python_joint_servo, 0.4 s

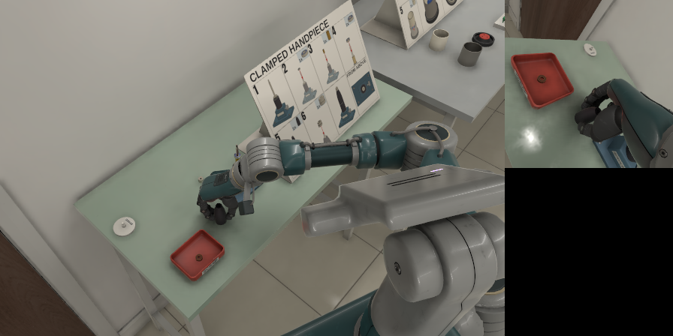R joints 76 34 -85 106 66 -55 20, 514 50 27, 0 0 -100, 58 82 0, 23, tips 15 26 125, 24 63 126, 7 64 126, -10 40 66, -22 39 60. Torso joints 643. Base. Camera -31 193 864, 59 -25 -77, -42 -91 -3
arm.servo_j([1.323, 0.597, -1.478, 1.858, 1.147, -0.966, 0.357])
arm.gripper.move(0.023)
arm.move_thumb(0.015, 0.026, 0.125)
arm.move_index(0.024, 0.063, 0.126)
arm.move_middle(0.007, 0.064, 0.126)
arm.move_ring(-0.010, 0.040, 0.066)
arm.move_little(-0.022, 0.039, 0.060)
torso.move(0.643)
base.move(0.000, 0.000, 0.000)

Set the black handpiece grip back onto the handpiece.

arm.servo_j([1.328, 0.598, -1.475, 1.859, 1.154, -0.972, 0.356])
arm.gripper.move(0.006)
arm.move_thumb(0.016, 0.041, 0.120)
arm.move_index(0.023, 0.055, 0.123)
arm.move_middle(0.006, 0.058, 0.123)
arm.move_ring(-0.010, 0.040, 0.062)
arm.move_little(-0.020, 0.039, 0.055)
